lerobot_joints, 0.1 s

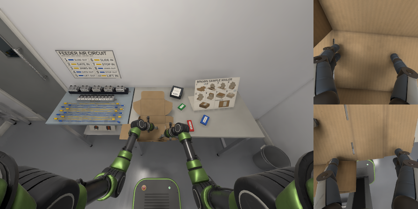R joints -10 -3 93 35 -77 93, 466 -106 835, 15 -7 -99, -1 -100 7, 126, tips 0 -76 145, 12 74 146, -12 74 147. L joints -13 5 79 38 -61 82, 554 65 820, 36 3 -93, -1 -100 -3, 121, tips 0 69 145, 12 -68 147, -12 -68 146. Torso joints 735. Base. Head 0 52. Camera 104 0 1734, 62 0 -79, 0 -100 0
{"right_j1.pos": -9.7, "right_j2.pos": -3.5, "right_j3.pos": 93.0, "right_j4.pos": 34.9, "right_j5.pos": -77.0, "right_j6.pos": 92.6, "right_grip.pos": 100, "right_thumb_x.pos": 0.0, "right_thumb_y.pos": -75.6, "right_thumb_z.pos": 145.2, "right_index_x.pos": 11.5, "right_index_y.pos": 74.0, "right_index_z.pos": 146.4, "right_middle_x.pos": -11.5, "right_middle_y.pos": 73.7, "right_middle_z.pos": 146.7, "left_j1.pos": -13.1, "left_j2.pos": 4.9, "left_j3.pos": 78.5, "left_j4.pos": 38.5, "left_j5.pos": -60.8, "left_j6.pos": 82.0, "left_grip.pos": 96, "left_thumb_x.pos": 0.0, "left_thumb_y.pos": 69.5, "left_thumb_z.pos": 145.3, "left_index_x.pos": 11.5, "left_index_y.pos": -67.9, "left_index_z.pos": 146.7, "left_middle_x.pos": -11.5, "left_middle_y.pos": -68.4, "left_middle_z.pos": 146.2, "t1.pos": 734.9, "forward.pos": 0.0, "left.pos": 0.0, "turn_left.pos": 0.0, "pan.pos": -0.1, "tilt.pos": 52.1}

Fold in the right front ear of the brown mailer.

{"right_j1.pos": -3.3, "right_j2.pos": 0.1, "right_j3.pos": 91.0, "right_j4.pos": 35.8, "right_j5.pos": -80.7, "right_j6.pos": 87.3, "right_grip.pos": 100, "right_thumb_x.pos": 0.0, "right_thumb_y.pos": -75.7, "right_thumb_z.pos": 145.2, "right_index_x.pos": 11.5, "right_index_y.pos": 74.0, "right_index_z.pos": 146.4, "right_middle_x.pos": -11.5, "right_middle_y.pos": 74.0, "right_middle_z.pos": 146.5, "left_j1.pos": -13.1, "left_j2.pos": 5.0, "left_j3.pos": 76.9, "left_j4.pos": 38.6, "left_j5.pos": -60.0, "left_j6.pos": 81.4, "left_grip.pos": 95, "left_thumb_x.pos": 0.0, "left_thumb_y.pos": 69.2, "left_thumb_z.pos": 145.6, "left_index_x.pos": 11.5, "left_index_y.pos": -67.7, "left_index_z.pos": 147.1, "left_middle_x.pos": -11.5, "left_middle_y.pos": -67.6, "left_middle_z.pos": 146.7, "t1.pos": 734.2, "forward.pos": -0.1, "left.pos": 0.0, "turn_left.pos": 0.0, "pan.pos": -0.2, "tilt.pos": 52.2}
